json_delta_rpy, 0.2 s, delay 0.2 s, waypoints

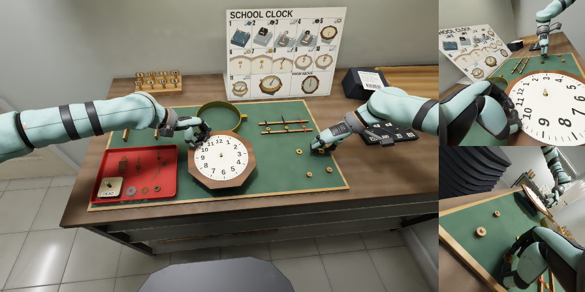R 461 -358 17, 0 1 -100, -1 100 1, 10, tips 14 20 90, 15 48 92, 6 37 62. L 483 4 64, -34 -36 -87, -71 70 -1, 0, tips 15 -31 90, 16 -48 91, 5 -37 62. Base. Head -5 46. Camera 148 -8 520, 58 -6 -81, -8 -100 1

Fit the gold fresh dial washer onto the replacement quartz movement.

{"right": {"position": {"x": 0.1, "y": -1.0, "z": -1.1}, "rotation": {"roll": 0.0, "pitch": 0.3, "yaw": -0.5}, "grip": 0.05, "thumb": {"thumb_x": 0.6, "thumb_y": 3.9, "thumb_z": 0.0}, "index": {"index_x": 0.9, "index_y": -3.8, "index_z": -2.7}, "middle": {"middle_x": 0.0, "middle_y": 0.1, "middle_z": -4.6}}, "left": {"position": {"x": -0.2, "y": -0.9, "z": -0.4}, "grip": 0.02, "thumb": {"thumb_x": 0.0, "thumb_y": 2.0, "thumb_z": 2.0}, "index": {"index_x": -1.0, "index_y": 0.2, "index_z": 0.3}, "middle": {"middle_x": -0.3, "middle_y": 0.0, "middle_z": -0.7}}, "base": {"forward": 0.0, "left": 0.4, "turn_left": 0.0}}
